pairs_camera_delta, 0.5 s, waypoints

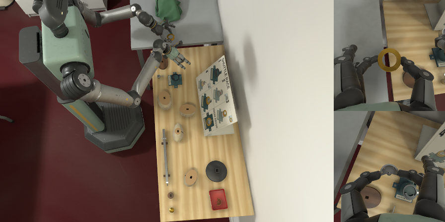R 92 -359 1645, 58 11 81, 43 80 -42, 35, tips 0 -28 129, 23 78 145, 0 25 131, -23 78 145. L 23 -511 1706, 70 31 64, -10 93 -35, 46, tips 0 33 144, 23 -78 145, 0 -31 146, -23 -78 145. Base. Camera 1548, -4 -35 -94

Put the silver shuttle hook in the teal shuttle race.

R: position x=-4 y=-2 z=-2 rotation rx=+0.1 ry=+0.3 rz=-0.1 grip=-15 thumb thumb_x=+0 thumb_y=+8 thumb_z=-3 index index_x=+0 index_y=+0 index_z=+0 middle middle_x=+0 middle_y=-14 middle_z=-6 ring ring_x=+0 ring_y=+0 ring_z=+0 | L: position x=-5 y=-2 z=-1 rotation rx=+0.1 ry=+0.2 rz=-0.1 grip=-14 thumb thumb_x=+0 thumb_y=-32 thumb_z=-12 index index_x=+0 index_y=+0 index_z=+0 middle middle_x=+0 middle_y=+47 middle_z=-23 ring ring_x=+0 ring_y=+0 ring_z=+0 | base forward=-64 left=+44 turn_left=-10.0
